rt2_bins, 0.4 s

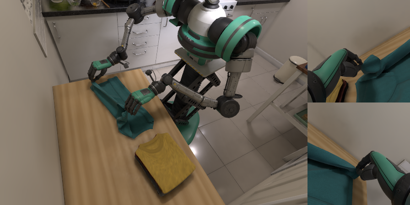R 596 -198 841, 53 4 -85, 85 1 53, 0, tips 12 47 121, 17 59 126, 4 56 126, -12 50 122, -27 51 110. L 537 111 881, 54 3 -84, -84 -4 -54, 0, tips 15 -51 120, 24 -57 126, 4 -48 122, -12 -49 122, -27 -51 109. Base. Camera 749 517 1485, -43 -49 -76, -82 56 11

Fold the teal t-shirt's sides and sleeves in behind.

0 141 130 133 128 141 128 255 128 128 128 128 128 128 128 128 128 128 128 128 128 128 128 156 130 141 127 142 128 255 128 128 128 128 128 128 128 128 128 128 128 128 128 128 128 128 128 128
